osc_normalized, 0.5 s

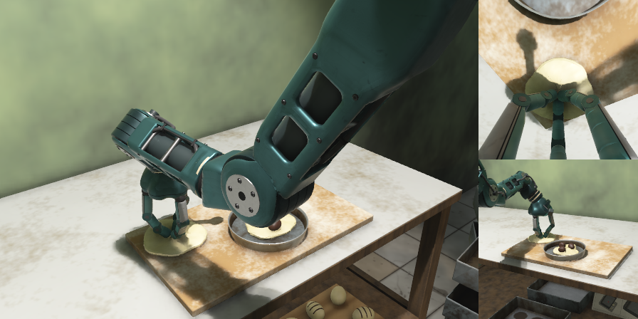R 547 -49 34, 0 0 -100, -39 92 0, 3, tips 0 -11 151, 6 4 152, -10 6 152. Base. Camera -59 361 543, 64 -63 -45, -71 -71 -2

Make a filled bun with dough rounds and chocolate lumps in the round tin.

[0.001, 0.000, 0.127, 0.000, 0.000, 0.000, 0.95, 0.000, 0.013, -0.006, -0.009, -0.009, -0.008, 0.016, -0.011, -0.011, 0.000, 0.000, 0.000]
